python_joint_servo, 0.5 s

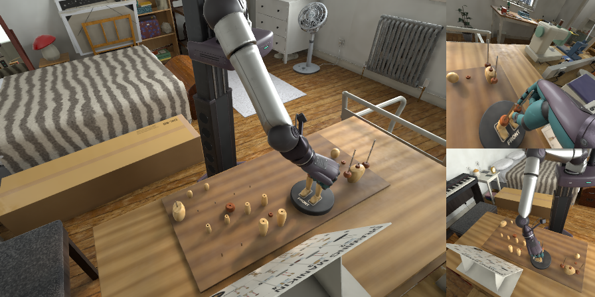R joints 52 78 27 67 24 36 -81, 587 -227 121, -9 27 -96, 94 34 0, 9, tips 16 30 124, 15 63 125, 7 45 63, -10 43 56, -22 42 51. Torso joints 881. Base. Camera 764 -793 721, -55 53 -64, 74 67 -8
arm.servo_j([0.912, 1.359, 0.468, 1.177, 0.421, 0.632, -1.411])
arm.gripper.move(0.009)
arm.move_thumb(0.016, 0.030, 0.124)
arm.move_index(0.015, 0.063, 0.125)
arm.move_middle(0.007, 0.045, 0.063)
arm.move_ring(-0.010, 0.043, 0.056)
arm.move_little(-0.022, 0.042, 0.051)
torso.move(0.881)
base.move(0.000, 0.000, 0.000)

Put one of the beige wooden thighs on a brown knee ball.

arm.servo_j([0.962, 1.367, 0.440, 1.079, 0.420, 0.691, -1.380])
arm.gripper.move(0.015)
arm.move_thumb(0.015, 0.026, 0.124)
arm.move_index(0.015, 0.068, 0.125)
arm.move_middle(0.007, 0.043, 0.070)
arm.move_ring(-0.010, 0.041, 0.062)
arm.move_little(-0.021, 0.040, 0.056)
